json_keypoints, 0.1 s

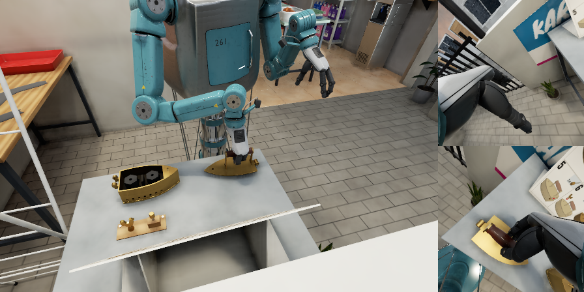R 333 -134 72, -43 20 -88, 80 -36 -47, 20, tips 15 29 124, 21 64 125, 4 63 125. L 368 180 241, 0 0 -100, -100 0 0, 96, tips 15 12 123, 21 -106 124, 4 -106 125. Base. Camera 780 -547 618, -61 46 -65, 60 80 -1
{"right": {"points": [384.1, -157.4, 177.8, 316.8, -126.6, 81.4, 349.0, -141.1, 62.5], "thumb": [15.3, 28.7, 124.2], "index": [21.1, 64.5, 125.2], "middle": [4.1, 63.1, 125.2]}, "left": {"points": [368.2, 179.7, 360.9, 310.2, 179.7, 240.9, 426.2, 179.7, 240.9], "thumb": [15.1, 12.0, 123.1], "index": [21.2, -105.7, 124.2], "middle": [4.1, -106.2, 125.3]}, "base": [0.0, 0.0, 0.000]}

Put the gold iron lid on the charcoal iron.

{"right": {"points": [385.5, -157.4, 183.8, 323.4, -130.9, 83.8, 343.8, -139.5, 72.0], "thumb": [16.4, 42.4, 121.1], "index": [20.7, 56.9, 123.3], "middle": [4.2, 58.2, 123.3]}, "left": {"points": [368.3, 179.7, 360.9, 310.3, 179.7, 240.9, 426.3, 179.7, 240.8]}, "base": [0.0, 0.1, 0.000]}
